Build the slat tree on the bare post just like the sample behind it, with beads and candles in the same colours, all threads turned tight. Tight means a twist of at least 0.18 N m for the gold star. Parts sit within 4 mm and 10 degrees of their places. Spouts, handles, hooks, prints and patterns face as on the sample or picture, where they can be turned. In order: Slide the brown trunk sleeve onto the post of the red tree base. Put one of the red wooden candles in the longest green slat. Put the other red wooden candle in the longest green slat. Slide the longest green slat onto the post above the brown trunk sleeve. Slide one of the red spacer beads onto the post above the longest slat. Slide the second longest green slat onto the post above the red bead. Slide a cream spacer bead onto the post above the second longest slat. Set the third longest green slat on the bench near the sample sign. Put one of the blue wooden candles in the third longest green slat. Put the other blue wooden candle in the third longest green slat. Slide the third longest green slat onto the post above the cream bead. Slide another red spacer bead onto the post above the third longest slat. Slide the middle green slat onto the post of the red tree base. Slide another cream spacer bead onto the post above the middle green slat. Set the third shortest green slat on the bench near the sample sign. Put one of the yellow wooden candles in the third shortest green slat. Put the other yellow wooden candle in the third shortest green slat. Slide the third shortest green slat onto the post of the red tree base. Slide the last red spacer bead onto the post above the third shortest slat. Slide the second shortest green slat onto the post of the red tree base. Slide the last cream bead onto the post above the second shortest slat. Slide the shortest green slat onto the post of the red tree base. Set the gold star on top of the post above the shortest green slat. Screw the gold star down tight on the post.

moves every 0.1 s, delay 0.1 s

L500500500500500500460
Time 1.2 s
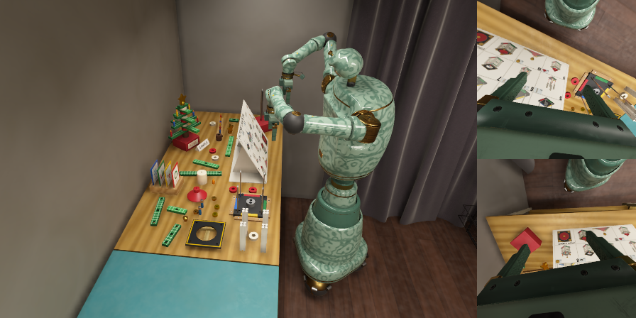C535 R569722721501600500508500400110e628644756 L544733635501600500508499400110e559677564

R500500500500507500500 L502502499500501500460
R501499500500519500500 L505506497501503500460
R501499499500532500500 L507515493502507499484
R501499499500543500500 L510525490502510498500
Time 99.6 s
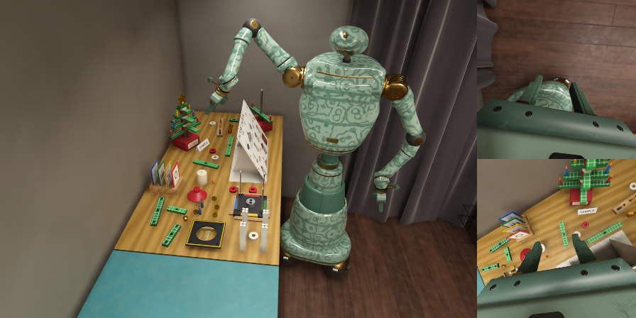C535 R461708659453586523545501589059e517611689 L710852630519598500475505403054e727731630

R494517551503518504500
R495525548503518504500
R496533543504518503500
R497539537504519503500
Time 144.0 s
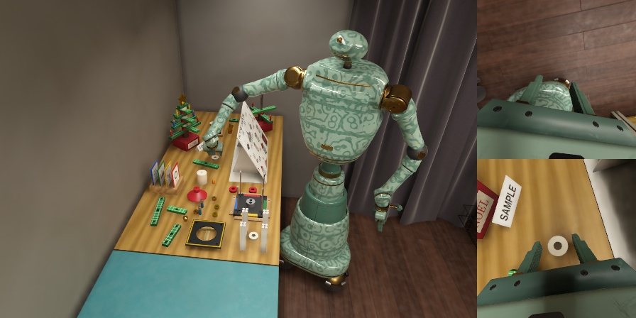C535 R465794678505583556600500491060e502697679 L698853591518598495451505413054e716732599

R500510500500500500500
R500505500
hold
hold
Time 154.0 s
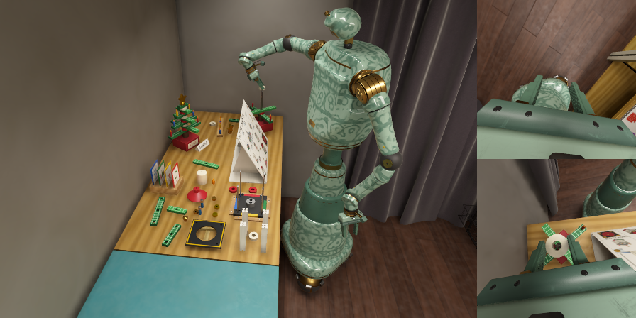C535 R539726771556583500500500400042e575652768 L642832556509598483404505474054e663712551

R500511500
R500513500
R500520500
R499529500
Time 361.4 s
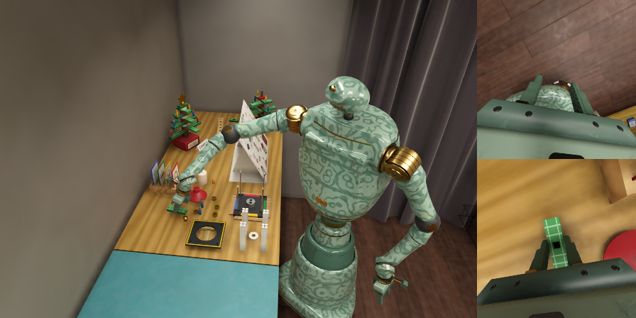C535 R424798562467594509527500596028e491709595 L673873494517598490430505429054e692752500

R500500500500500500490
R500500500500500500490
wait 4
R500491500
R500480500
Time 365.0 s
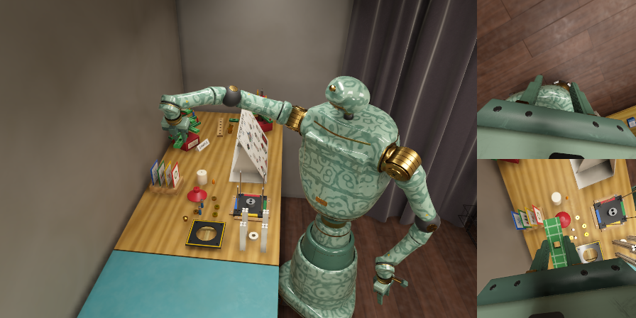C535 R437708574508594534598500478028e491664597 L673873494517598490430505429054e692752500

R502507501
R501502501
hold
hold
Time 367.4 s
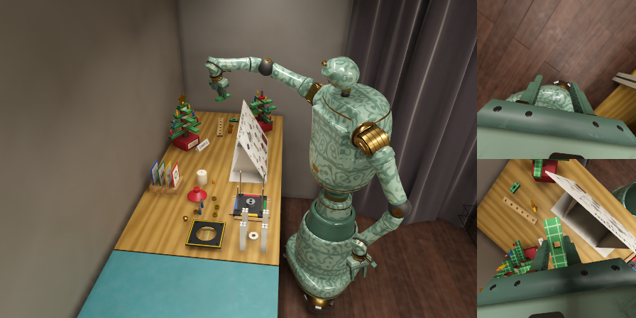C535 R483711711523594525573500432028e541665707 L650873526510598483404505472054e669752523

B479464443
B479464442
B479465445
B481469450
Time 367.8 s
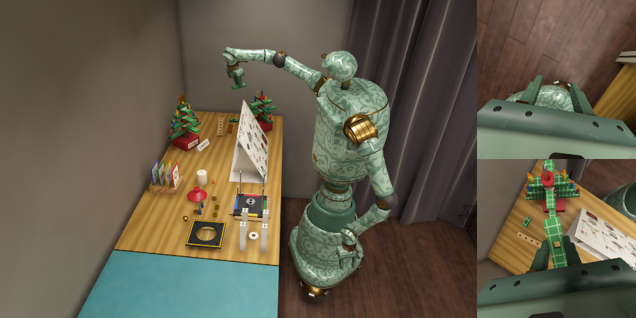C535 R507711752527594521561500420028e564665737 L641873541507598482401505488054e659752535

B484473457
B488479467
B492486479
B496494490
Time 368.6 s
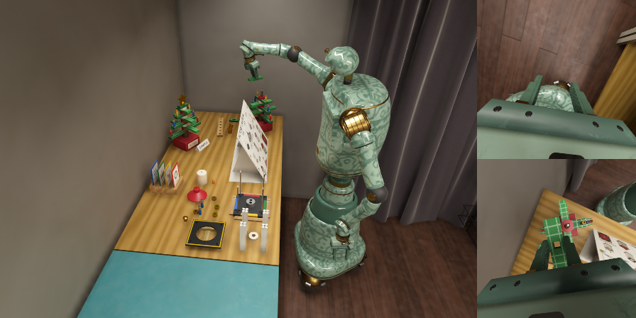C535 R526711775529594518552500414028e582665754 L637873551505598481400505499054e655752543

hold
hold
hold
hold
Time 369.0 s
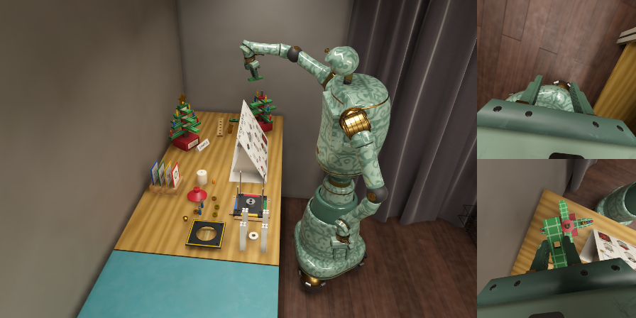C535 R526711775529594518552500414028e582665755 L637873552505598481400505499054e655752543

R501506501500501500500
R502513501
R502520500500502500500
R502523500
R502521501
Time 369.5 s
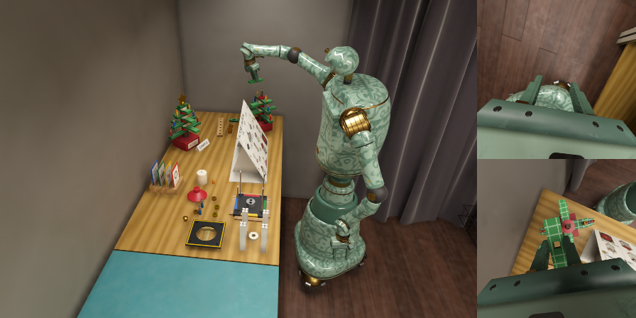C535 R527717775530594518550500413028e582669757 L637873552505598481400505499054e655752543

R501515500
R500507500
hold
hold
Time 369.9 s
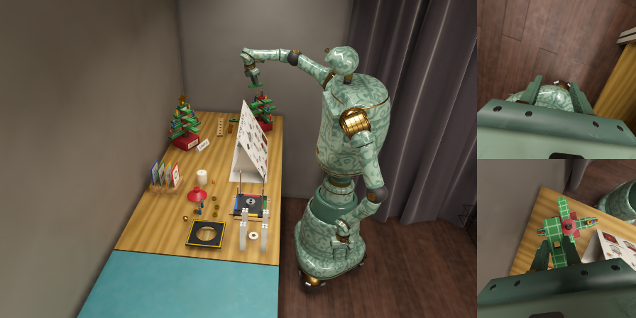C535 R527723776530594517550500413028e583671757 L637873552505598481400505499054e655752543

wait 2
R507500497
R515500495
R521500493
R523501492499501500500
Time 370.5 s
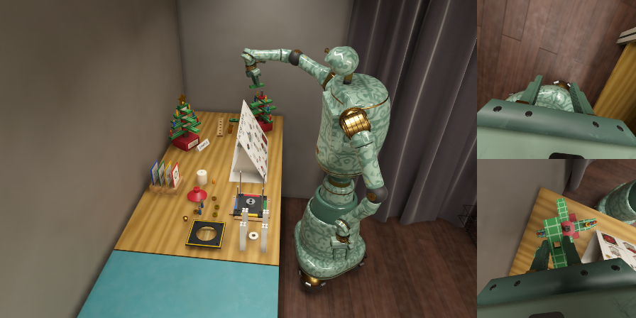C535 R531723774529594518550501413028e589671761 L637873552505598481400505499054e655752543

R518504494
R511507496
R504509498
R501510500
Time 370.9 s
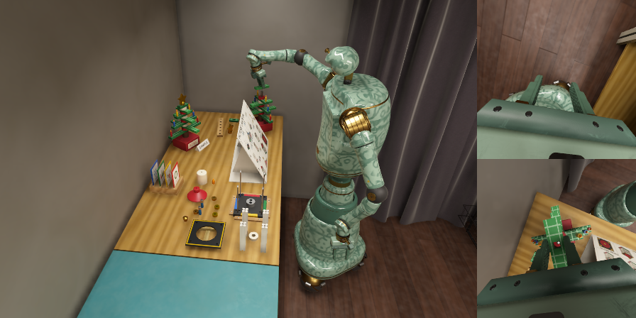C535 R538725772530594517549500413028e594673765 L637873552505598481400505499054e655752543

R500510500
R500511500
R500512500
R500514500
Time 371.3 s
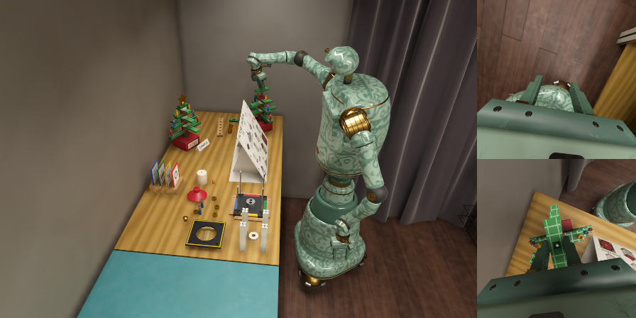C535 R538730772530594516549500413028e594676765 L637873552505598481400505499054e655752543

R500516500
R500518501
R500516501
R500511501
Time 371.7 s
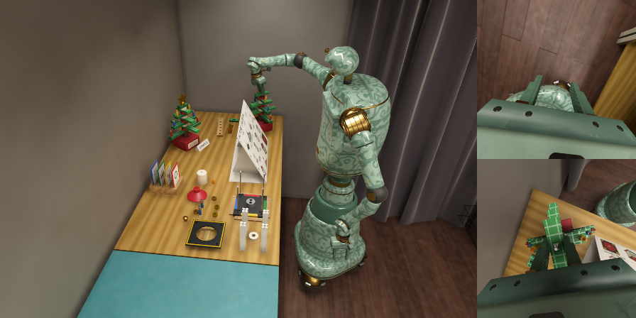C535 R538737772530594516549500413028e593679765 L637873552505598481400505499054e655752543

R500505500
hold
hold
R501502500
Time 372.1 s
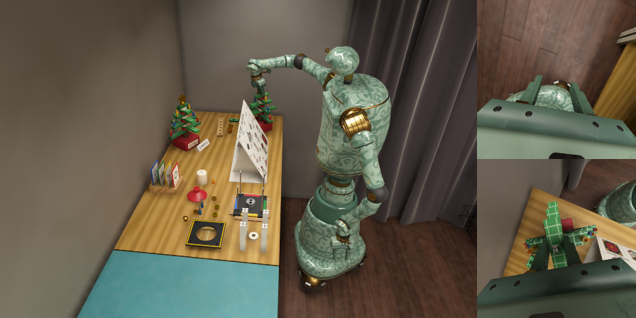C535 R538738772529594517549500413028e593679765 L637873552505598481400505499054e655752543

R501500500500500500510
hold
hold
hold
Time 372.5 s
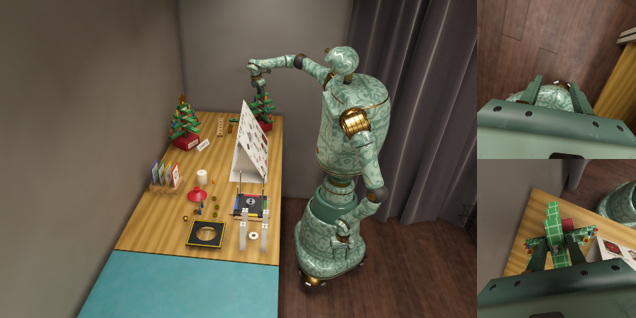C535 R538738772529594517549500413038e593679766 L637873552505598481400505499054e655752543

R500498500
R498493499
R495485497500500500503
R491472494
R489462493
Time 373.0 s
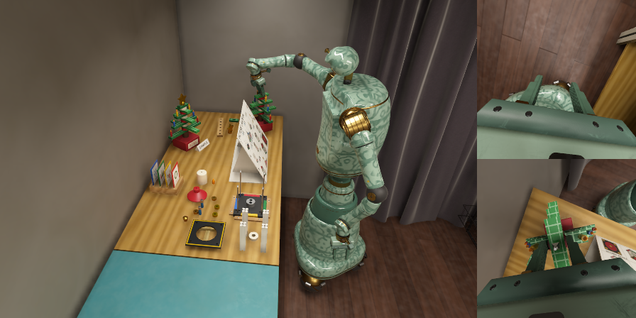C535 R536734771530594517549500413041e592676764 L637873552505598481400505499054e655752543

R490459492499499500500
R491462491499497500500
R491469485499494501500
R489477478499491502500
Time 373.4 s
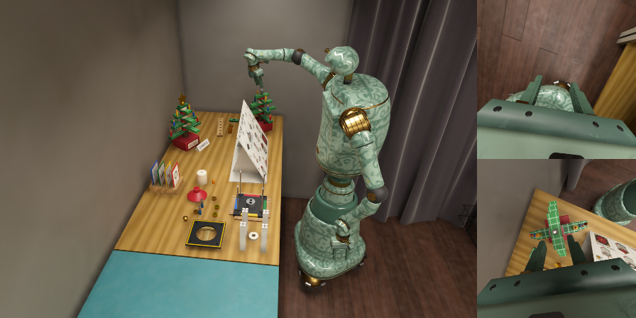C535 R532718768529594517552500414041e588668760 L637873552505598481400505499054e655752543

R488487475499488503500
R488493476498486503500
R489498479498487503500
R492500484498490502500
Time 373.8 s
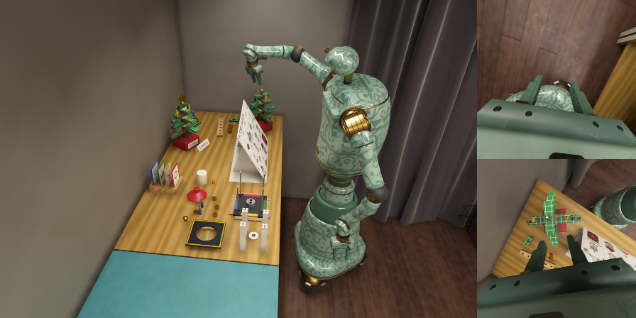C535 R527713757522596519566500425041e586666758 L637873552505598481400505499054e655752543

R494500489498493502500
R496500492498495501500
hold
hold
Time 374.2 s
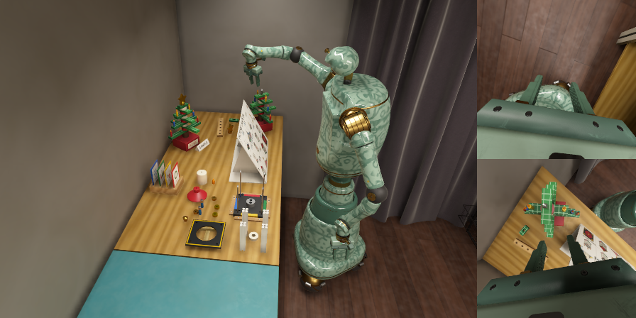C535 R524713753518597519573500432041e585666758 L637873552505598481400505499054e655752543

hold
R501500500
hold
B500500502
B500501507
B501501515
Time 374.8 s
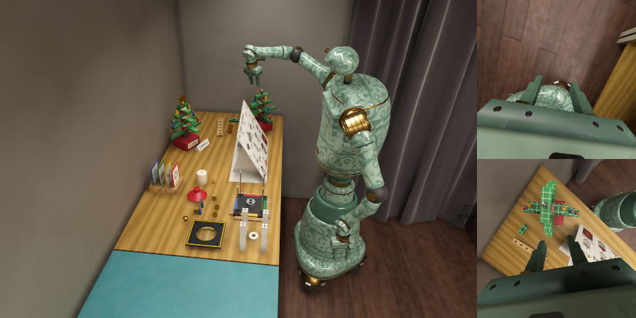C535 R524713752518597518573499432041e584666757 L637873552505598481400505499054e655752543

B502502523
B503503531
B503503538
B503504545
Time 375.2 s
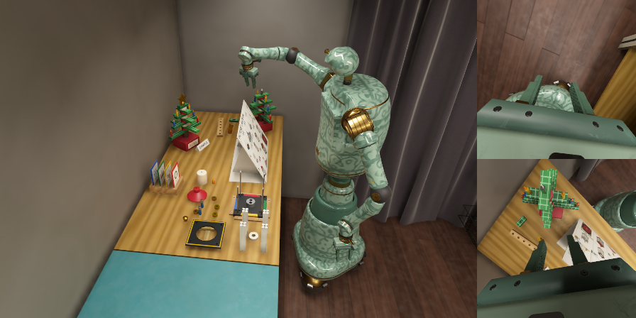C535 R515713742516597520578499438041e573666751 L643873550506598482400505491054e662752544

B503504552
B504505559
B504506565
B505506569
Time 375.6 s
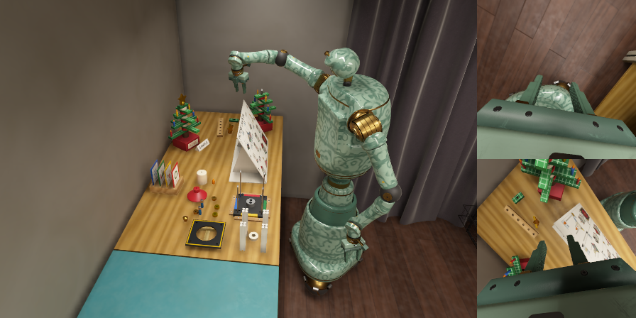C535 R498713718513597522587499451041e553666735 L655873549509598483403505475054e676752546

B505506574
B505507578
R500500500 B505507581
B505507583
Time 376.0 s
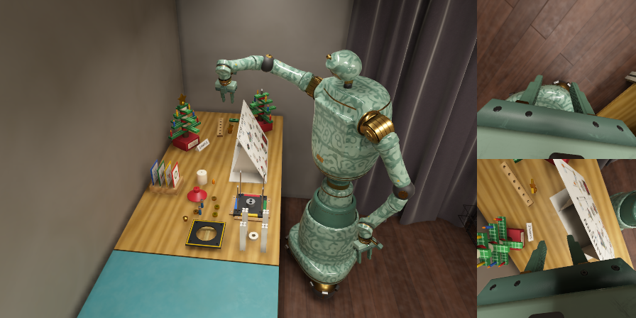C535 R481713681508597524596499472041e531666709 L672873551513598485411505455054e694752553

B506508584
B506508585
B506507585
B505507584
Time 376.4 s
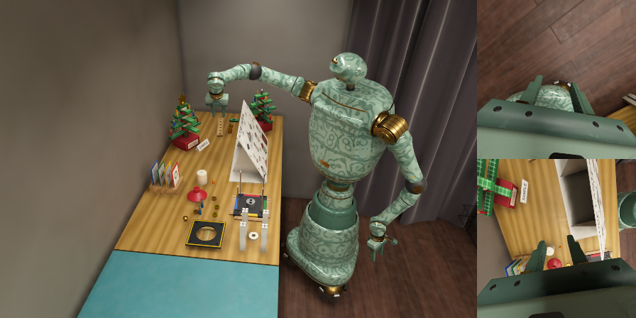C535 R473713636502597526600499496041e514666675 L690873557516598489425505434054e710752565

B505507582
B505507580
B505507578
B505507574
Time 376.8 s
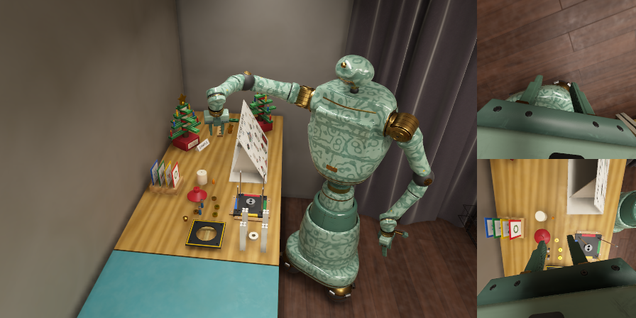C535 R476713592495597525598499521041e506666640 L705873568518598493443505418054e723752580

B505506569
B504505564
B504505558
B504505552
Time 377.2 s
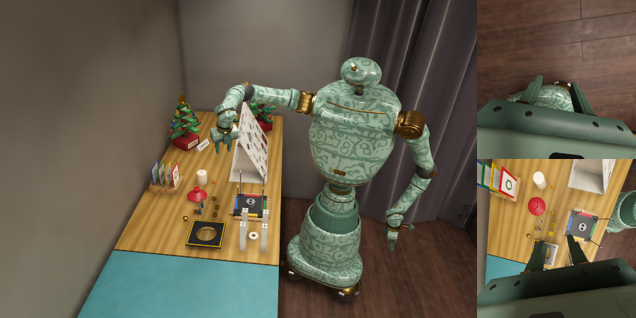C535 R486713556490597524592499540041e506666611 L716873579519598497461505408054e731752594

B503504545
B502503538
B502503531
B502502523
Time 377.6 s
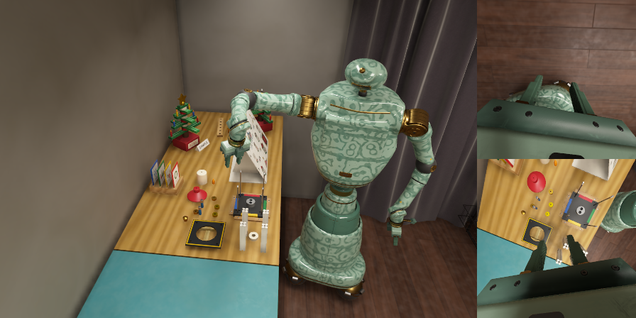C535 R497713535487597522586499551041e509666593 L721873587519598499473505404054e734752603

B501501515
B501500507
hold
hold
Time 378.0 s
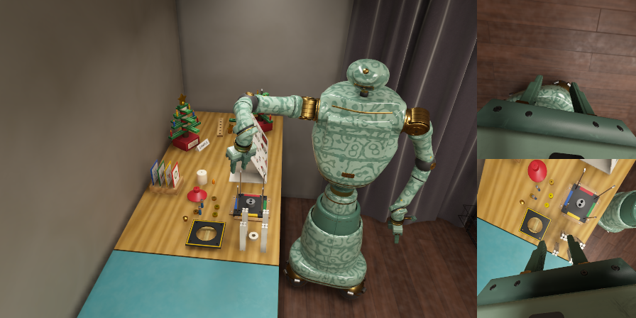C535 R500713529486597522584499555041e510666589 L722873590519598500477505403054e735752605

hold
hold
R503500498499498500540
R505501495499495499540
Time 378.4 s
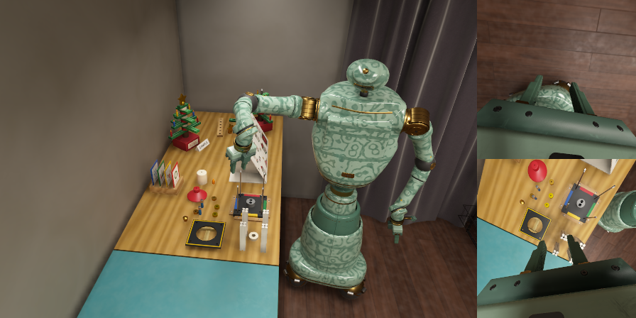C535 R500713529486597521583500555043e510667589 L722873589519598500477505403054e735752605

R510503491498492499540
R513505487497488498536
R516509484496485497500
R517513483496484497500
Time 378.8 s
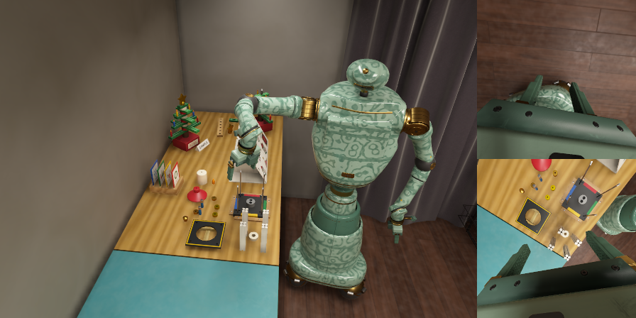C535 R505716524486598515573499568110e510668587 L722873589519598500477505403054e735752605

R517517484496484497500
R516519486497483496500
R513522488497483496500
R511524489496483496500
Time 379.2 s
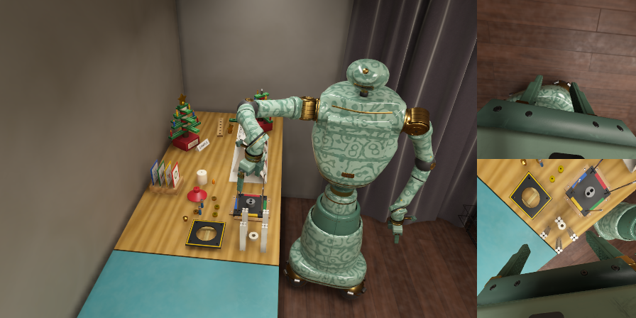C535 R512724518489599508554499584110e510673585 L722873589519598500477505403054e735752605

R510525491497483496500
R508526492497483495500
R507528493498483495500
R505530495498484495500
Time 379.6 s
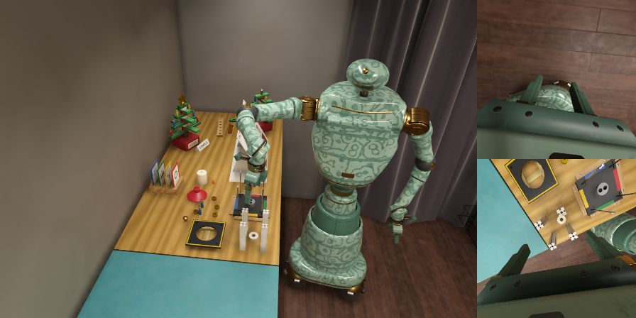C535 R516735514494600502531499595110e510679584 L722873589519598500477505403054e735752605

R505531496498486496500
R504532497498488497500
R503532498499491498500
R501529499500494498500
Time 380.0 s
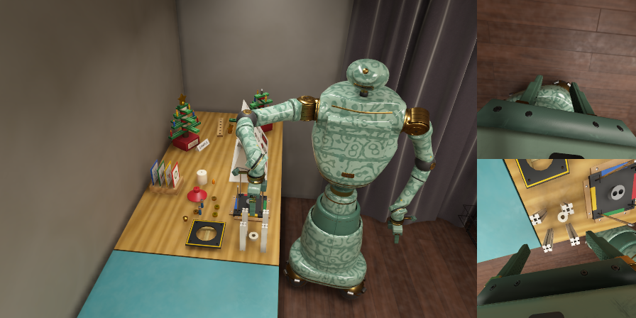C535 R518749513499600500513500599110e509686584 L722873589519598500477505403054e735752605

R500522500
R500515500
R501508500
hold
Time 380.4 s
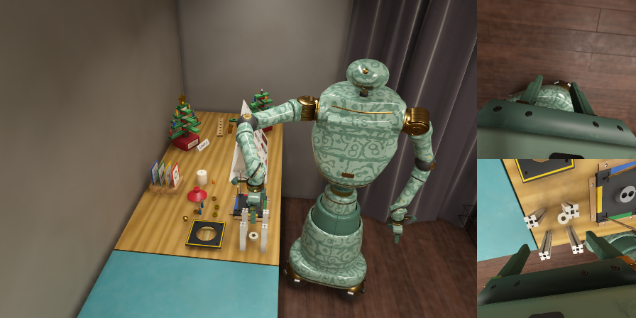C535 R518757513500600501511499599110e510690583 L722873589519598500477505403054e735752605

hold
hold
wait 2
R500506501
R501514502
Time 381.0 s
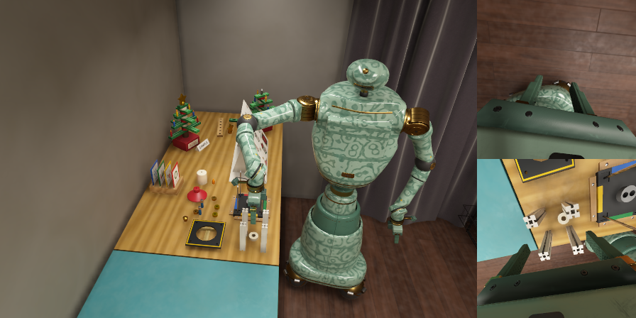C535 R518757513500600500511500599110e510690583 L722873589519598500477505403054e735752605

R501521502499499500500
R501525502
R500526501
R500526500
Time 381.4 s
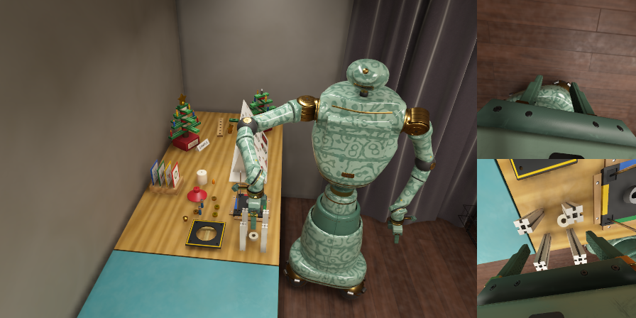C535 R518768513500600500510500600110e510695583 L722873589519598500477505403054e735752605

R500526500
R500527500
R500526500
R501525500
